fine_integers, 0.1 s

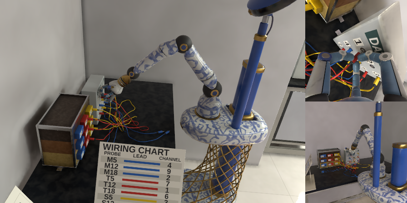R 697 -108 167, 68 -14 -72, 19 -91 36, 11, tips 0 -14 132, 11 6 132, -12 8 132. Base. Camera 677 1334 990, -17 -85 -50, -99 15 7
69684,-10760,16693,26433,4481,10163,1146,0,-1433,13197,1060,643,13203,-1233,758,13219,0,0,0

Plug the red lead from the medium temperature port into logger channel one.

69972,-10901,16570,26427,4506,10182,0,0,-1082,12987,1084,664,13243,-1020,362,13003,-2,-2,0
